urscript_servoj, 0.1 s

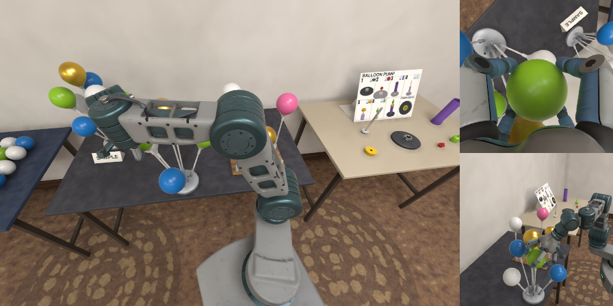R joints 27 -94 18 81 50 51 24, 551 269 1118, 55 7 -83, 83 -9 55, 89, tips 0 -53 157, 54 0 157, 0 55 158, -54 0 158. Torso joints 595. Base. Camera 14 136 1564, 62 -23 -75, -34 -94 0
servoj([0.4733, -1.6462, 0.3206, 1.4186, 0.8683, 0.8843, 0.4211])
rq_move(113)
set_thumb([0.000, -0.053, 0.157])
set_index([0.054, 0.000, 0.157])
set_middle([0.000, 0.055, 0.158])
set_ring([-0.054, 0.000, 0.158])
set_torso([0.595])
set_base([0.000, 0.000, 0.0000])

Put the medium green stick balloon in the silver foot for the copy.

servoj([0.5170, -1.6741, 0.3315, 1.4574, 0.8098, 0.8492, 0.4757])
rq_move(137)
set_thumb([0.000, -0.037, 0.154])
set_index([0.030, 0.000, 0.152])
set_middle([0.000, 0.030, 0.152])
set_ring([-0.030, 0.000, 0.152])
set_base([0.000, 0.000, -0.0002])
